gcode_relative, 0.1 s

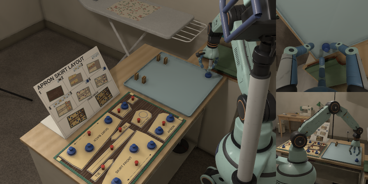R 348 -421 93, -1 1 -100, 53 -85 -2, 50, tips 0 -33 146, 28 17 146, -29 16 147. Base. Camera -141 919 1126, 45 -60 -67, -80 -60 0

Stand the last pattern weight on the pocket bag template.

G91 G1 X0.0 Y-9.6 Z-5.1 A0.0 B0.0 C0.0 S50.4
